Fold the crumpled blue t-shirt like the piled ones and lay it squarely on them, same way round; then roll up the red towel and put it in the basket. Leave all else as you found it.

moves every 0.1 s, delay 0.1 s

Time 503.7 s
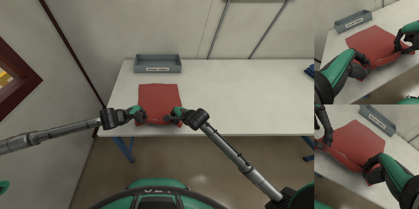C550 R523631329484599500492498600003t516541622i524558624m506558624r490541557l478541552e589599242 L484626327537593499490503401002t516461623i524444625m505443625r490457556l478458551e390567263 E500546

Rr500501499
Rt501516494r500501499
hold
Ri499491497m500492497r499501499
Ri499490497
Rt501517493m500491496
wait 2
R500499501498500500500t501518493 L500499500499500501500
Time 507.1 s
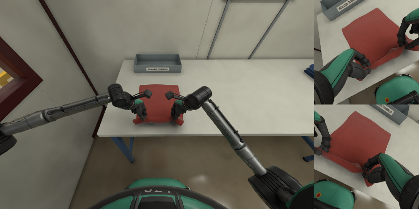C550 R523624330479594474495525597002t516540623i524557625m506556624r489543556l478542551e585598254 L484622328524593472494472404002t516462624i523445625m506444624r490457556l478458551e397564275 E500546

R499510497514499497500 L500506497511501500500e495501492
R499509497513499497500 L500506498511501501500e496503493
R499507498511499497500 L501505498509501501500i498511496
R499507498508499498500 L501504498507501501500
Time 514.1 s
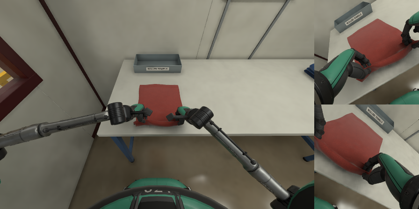C550 R530631328491600498495502600008t515537624i523560625m506560625r490541559l478541554e592597242 L484625327522597495491497400002t516461624i523444625m506444625r490457556l478458551e394566270 E500546

Rl500500502
Rt501506499i500497499m500497500
R500500501t501513496i499493498m500494498r500501499l500500499
Rt502520492i499490496m500490496r500501497l500500498
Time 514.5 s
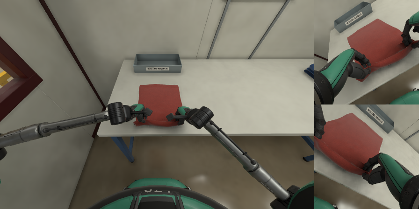C550 R530631328491600498495502600005t515538623i523559625m506559625r490541562l479540557e592597242 L484625327522597495491497400002t516461624i523444625m506444625r490457556l478458551e394566270 E500546

R500500501t502519492i499490496m500491496
R500500501r499500497l500501498
R500500502r499501497l501501498
Rm499491496l501501498
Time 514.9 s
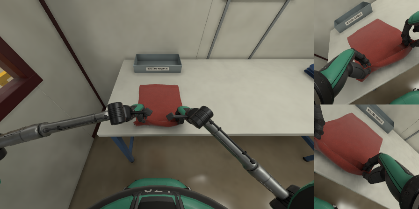C550 R530631328491600498495502600002t516540623i524557625m507557624r490541559l478540554e592597243 L484625327522597495491497400002t516461624i523444625m506444625r490457556l478458551e394566270 E500546

Rr500501498l500501498
Rr500501498
hold
Rl500500499
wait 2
R500498500498500501500 L500499500498500500500
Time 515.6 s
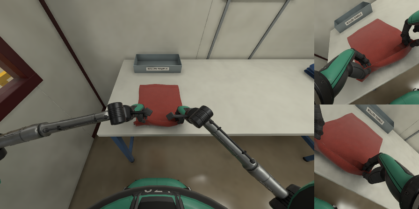C550 R530631329491600498495502600002t516540623i524557625m507557624r490543556l478542551e592597243 L484625327522597495491497400002t516461624i523444625m506444625r490457556l478458551e394566270 E500546

R500495501496500501500 L500498501496500501500
R501492502494500502500 L500496502494499501500
R501489502492500502500 L500495502492499500500
R501489502490500503500 L501494502490499500500
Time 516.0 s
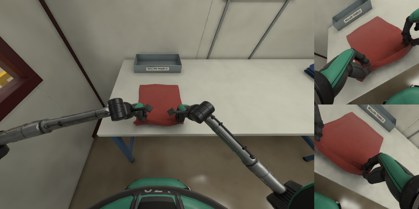C550 R530628329489599491495509600002t515540623i524557624m507557624r490543556l478542551e592597245 L484624327521597488492490401002t516461624i523445625m506444625r490457556l478458551e395565271 E500546

R500489503490500503500 L501494502490499501500
R500491503489501502500 L500495503490499501500
R500493503489501501500t502519492i498491497 L500497503489499501500
R501494503489501500500 L500497503489499501500
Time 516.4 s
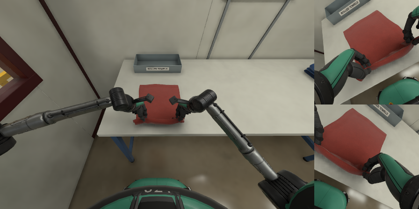C550 R530624329486596476495524597002t515540623i524557624m507557624r490543556l478542551e589596252 L484622328521594474494475403002t516462624i523445625m506444625r490457556l478458551e397564275 E500546

R501494503489501500500 L500496503490498500500
R501495503490501501500 L500497502491498500500
R500496502491501501500i498491497 L500498501492499501500
R500496501493501500500 L500498501494500501500
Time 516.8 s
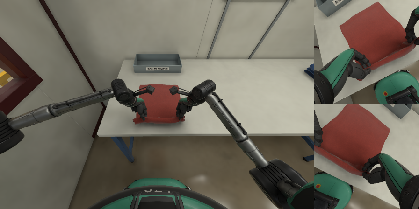C550 R530622330485591462496538592002t515539623i523556624m506556624r490543556l478542551e586595259 L484621328521590461496461408002t516462624i523445625m506444624r490457556l478458551e400563278 E500546

R500497501495500500500 L500498501496500500500
Rm499492497 L500499500498500500500
L500500500
hold
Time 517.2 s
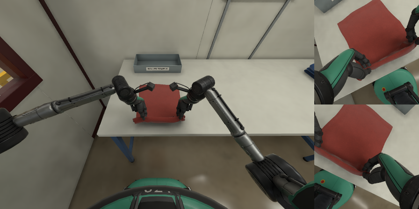C550 R530621330485588456496544590002t515539623i523556625m506556624r490543556l478542551e584594262 L484621328521588456497456410002t516462624i523445625m506444624r490457556l478458551e402563280 E500546

hold
Rt503521492
hold
R500500499500501501500m500492496 L500500499499500500500
R500501498499501501500i498490496m500491496 L500500498499500501500
R500501498499501501500 L500501498
R501502497499502502500 L500502497499501502500
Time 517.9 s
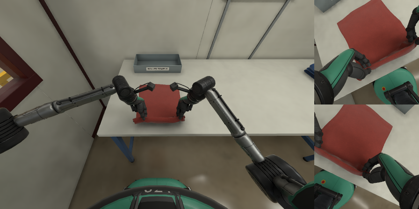C550 R530621330484588456497544590002t515540624i523556625m507556624r490543556l478542551e584595262 L484621328520587456497455411002t516462624i523445625m506444624r490457556l478458551e402563280 E500546

R501502497499502503500 L500503497498501503500
R501503496498502503500 L501502497499501503500
R500503496498502503500 L501502496499501502500
R500503496498503502500 L501503496498501502500
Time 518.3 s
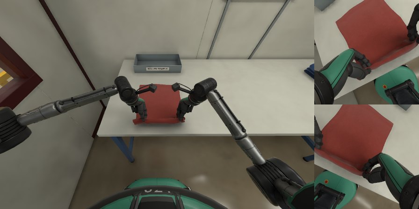C550 R530622329479587455497546589002t515539624i523556625m507556624r490543556l478542551e584595260 L484622327516587454497454411002t516462624i523445625m506445624r490457556l478458551e403564281 E500546

R500504496498502502500 L500504496498501503500
R500505497498501503500 L500505496498502503500
R500505498497501502500 L500505498497501502500
R501505500497501501500 L501505500496501501500
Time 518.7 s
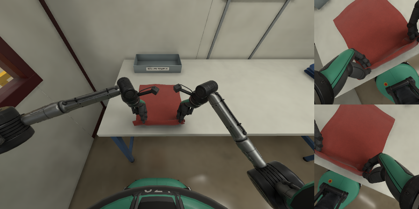C550 R530624327475584453498549587002t515539624i523556625m507556624r490543556l478542551e584596258 L484624325512587452497451413002t516462624i523445625m506445624r490457556l478458551e404564282 E500546

R500506503497501501500 L501505503496501501500
R500505505496500501500 L500505506497500501500e506498505
R500504507496500500500 L499505507497500500500
R500503508496500500500 L500504507496500500500
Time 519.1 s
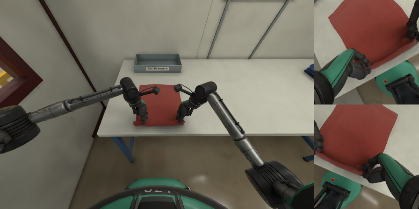C550 R530627328473581448498553585002t515539624i523556625m507556624r490543556l478542551e583596259 L484626326510584447498447415002t516462624i523445625m506445624r490457556l478458551e407564284 E500546

R500504507496500500500 L500504507496500500500
R500503507497500500500 L500503508496500500500
R500503507497500499500 L500503507496500500500
R500503508496500500500 L500504507497500500500
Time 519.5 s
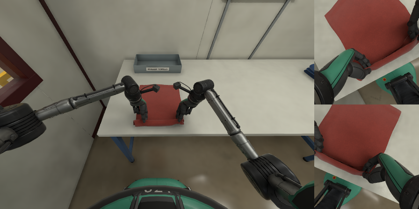C550 R530628331473578444498558582002t515539624i523556625m507556624r490543556l478542551e580595264 L484628329511581442497442419002t516462624i523445625m506445624r490457556l478458551e410565286 E500546

R500504507497500500500 L500504507497500500500
R500503506498500500500 L500504507
R500502505498500500500 L500503505498500500500
R500501504 L500502504
